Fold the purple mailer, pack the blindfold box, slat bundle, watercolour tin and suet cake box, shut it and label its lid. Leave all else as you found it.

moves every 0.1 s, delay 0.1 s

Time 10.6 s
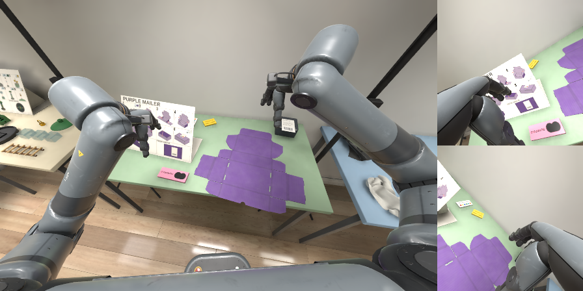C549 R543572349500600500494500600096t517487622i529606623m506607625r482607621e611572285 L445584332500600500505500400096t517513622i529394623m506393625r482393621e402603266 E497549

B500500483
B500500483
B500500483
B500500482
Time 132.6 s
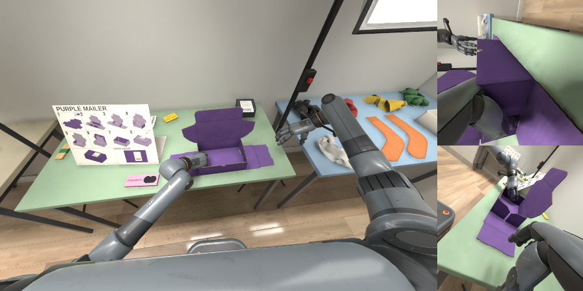C552 R589643366492600501400492504096t517487622i529602625m506607625r482607621e603589282 L475660354489568573401501483000t515460622i524447624m506447623r487447620e417620239 E496552

R499514500 L494507498504500492500
R499514500500500501500 L495507498504500491500
R499514500500500501500 L495507498504500491500
R500511500 L495507498504501491500
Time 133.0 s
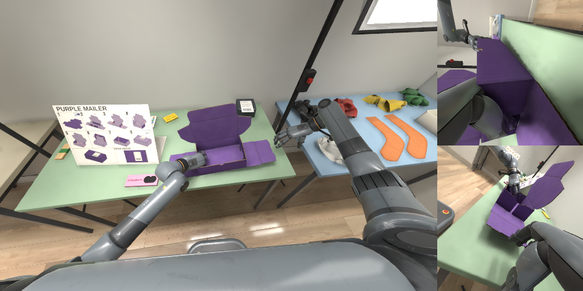C552 R589649366490600501401490504096t517487622i529602625m506607625r482607621e601591284 L474660354496567574402514483000t515460622i524447624m506447624r487447620e413618238 E496552

L495508498504501492500
L496508498504500493500
R499500501 L496508498504500493500
hold
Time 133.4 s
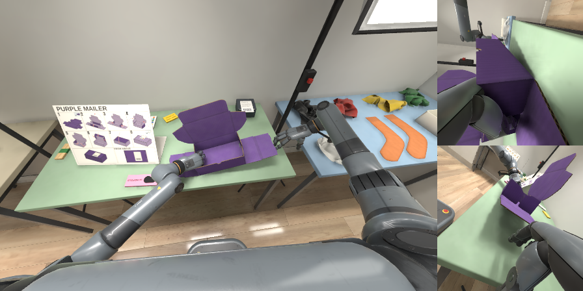C552 R589651366490600501401490504096t517487622i529602625m506607625r482607621e600591284 L473660354505565575405527483000t515460622i524447624m506447624r487447620e407615239 E496552

L498508498503500498500
hold
R500501500
hold
hold
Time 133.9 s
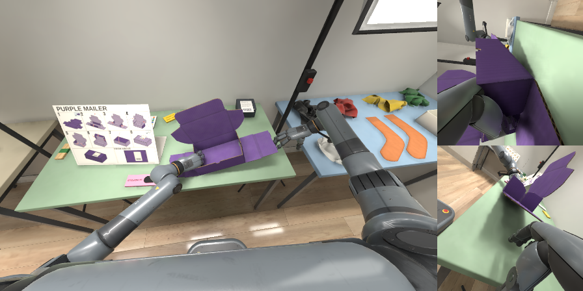C552 R589651366490600501401490504096t517487622i529602625m506607625r482607621e600591284 L473660354507565576406529483000t515460622i524447624m506447624r487447620e406614239 E496552

hold
R500499500
hold
hold
hold
